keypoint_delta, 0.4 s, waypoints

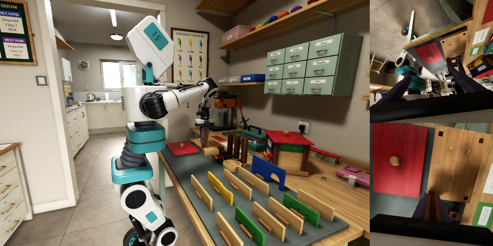R 140 371 1155, 0 100 0, 94 0 34, 26. L -43 147 1460, 5 68 -73, 100 0 7, 128. Base. Camera 1240, 0 20 98, 100 0 0

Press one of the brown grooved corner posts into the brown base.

R500510500524500509476500491 B500500500
